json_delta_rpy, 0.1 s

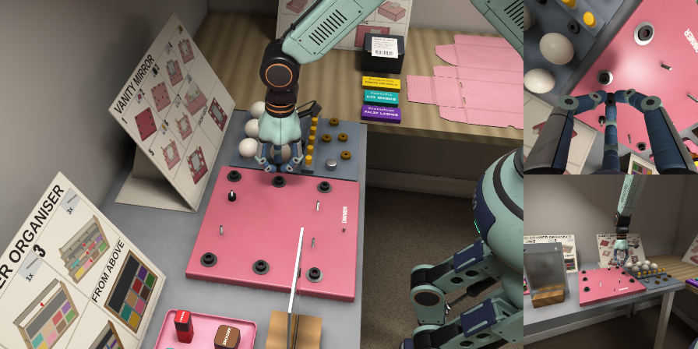R 505 2 96, 0 -1 -100, -19 98 -1, 12, tips 0 -14 146, 12 7 146, -12 7 146. Base. Camera 407 822 841, 12 -72 -68, -99 -17 1

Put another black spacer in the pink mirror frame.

{"arm": {"position": {"x": 11.9, "y": 20.3, "z": -0.9}, "rotation": {"roll": 0.0, "pitch": 0.0, "yaw": -2.6}, "grip": 0.00}}
